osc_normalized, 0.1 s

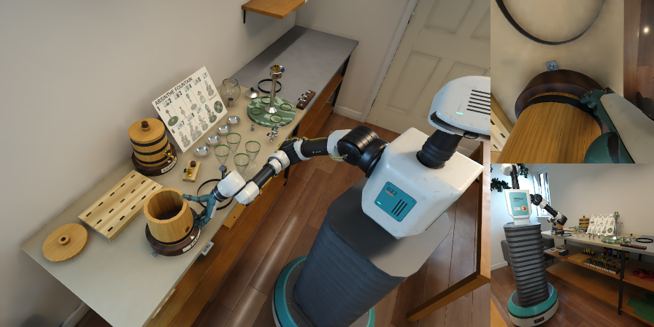R 467 -518 934, 87 -46 -16, -10 15 -98, 96, tips 15 -30 112, 21 125 112, 4 127 111, -13 122 112, -29 116 93. Base. Camera 688 73 1857, -44 -51 -74, -78 62 3

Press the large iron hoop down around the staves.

[0.000, 0.000, 0.000, 0.000, 0.000, 0.000, -1.00, 0.000, -0.007, 0.003, 0.000, -0.011, 0.003, 0.000, 0.000, 0.000, 0.000, 0.000, 0.000, 0.000, 0.000, 0.000, 0.000, 0.000, 0.000]
